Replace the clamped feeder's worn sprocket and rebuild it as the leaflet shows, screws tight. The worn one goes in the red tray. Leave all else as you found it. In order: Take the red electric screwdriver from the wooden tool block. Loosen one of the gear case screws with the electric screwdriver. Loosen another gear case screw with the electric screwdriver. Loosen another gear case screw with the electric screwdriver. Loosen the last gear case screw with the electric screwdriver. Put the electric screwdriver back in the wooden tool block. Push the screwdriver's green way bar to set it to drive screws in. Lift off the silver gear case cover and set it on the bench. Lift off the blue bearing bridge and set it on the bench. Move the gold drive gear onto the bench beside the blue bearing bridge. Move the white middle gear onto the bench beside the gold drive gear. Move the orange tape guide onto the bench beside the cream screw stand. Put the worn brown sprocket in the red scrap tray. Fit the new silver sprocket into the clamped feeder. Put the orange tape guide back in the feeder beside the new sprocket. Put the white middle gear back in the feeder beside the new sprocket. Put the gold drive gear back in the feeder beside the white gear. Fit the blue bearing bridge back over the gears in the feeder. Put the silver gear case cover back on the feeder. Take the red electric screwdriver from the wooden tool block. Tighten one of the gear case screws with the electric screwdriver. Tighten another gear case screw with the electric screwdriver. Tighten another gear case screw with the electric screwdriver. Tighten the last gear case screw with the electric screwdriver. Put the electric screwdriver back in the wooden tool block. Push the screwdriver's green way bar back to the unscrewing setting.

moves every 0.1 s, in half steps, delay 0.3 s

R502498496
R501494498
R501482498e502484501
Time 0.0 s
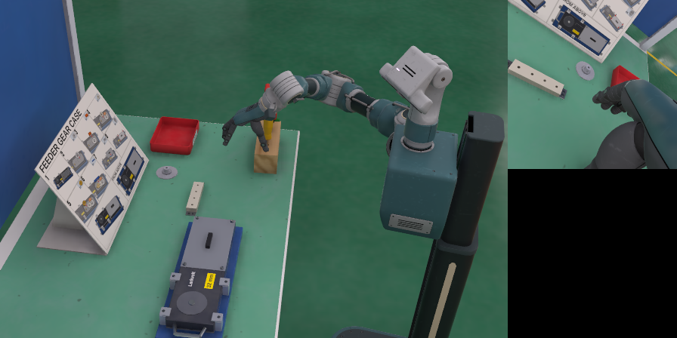C537 R504771635501600500404500527096t515488623i521606624m504606625r487607622l472604602e570756691

R502466496e502468501
R502452496e502456501
R503446497e500452500
R503450499e502454501
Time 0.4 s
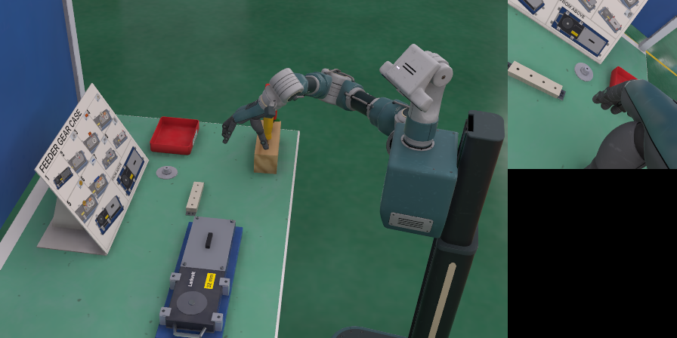C537 R504768635501600500404501527096t515488623i521606624m504606625r487607622l472604602e570755691

R501454498e502456501
R501454498e502456501
R502456496e502458501
R502466496e505462502
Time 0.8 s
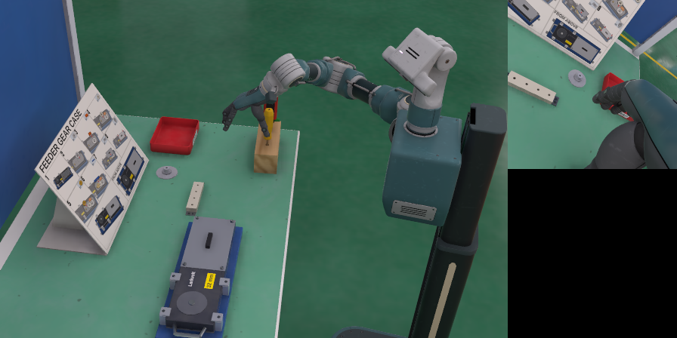C537 R504757635501600500404501527096t515488623i521606624m504606625r487607622l472604602e569744691

R502482496e505478502
hold
hold
hold
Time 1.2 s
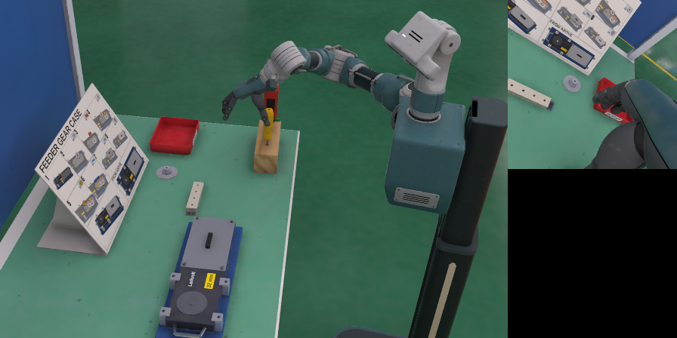C537 R504749635500600500404500527096t515488623i521606624m504606625r487607622l472604602e569735691

hold
hold
B496505507
B486515522
B476526539
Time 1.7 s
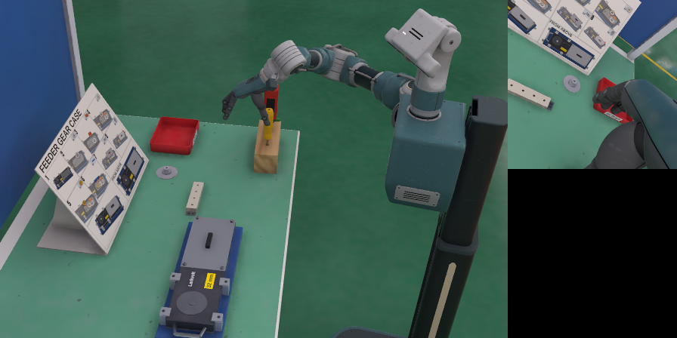C537 R504749635501600500404501527096t515488623i521606624m504606625r487607622l472604602e570734691

B470532548
B471532547
B478524535
B490510516
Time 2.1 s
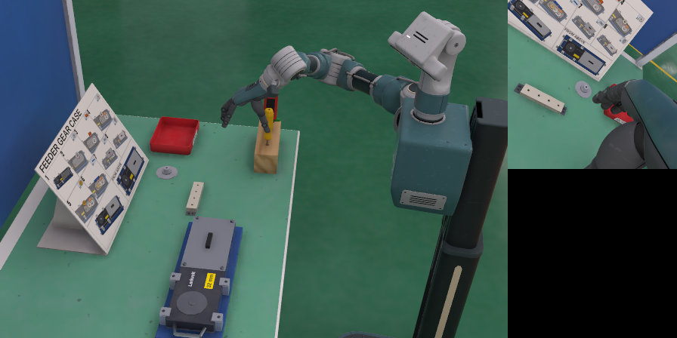C537 R504749622501600500402501521096t515488623i521606624m504606625r487607622l472604602e566734680

hold
hold
hold
hold
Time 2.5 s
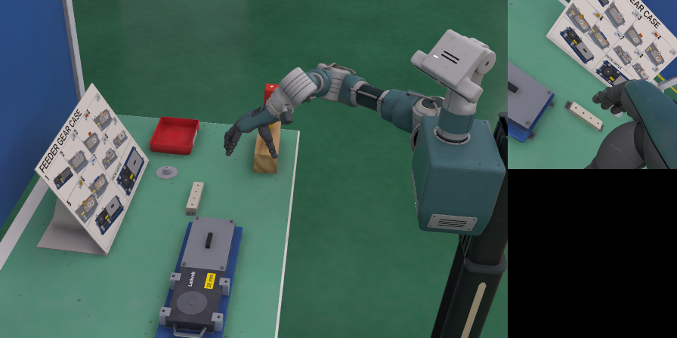C537 R507748594500600501401500511096t515488623i521606624m504606625r487607622l472604602e563734662

hold
hold
hold
hold
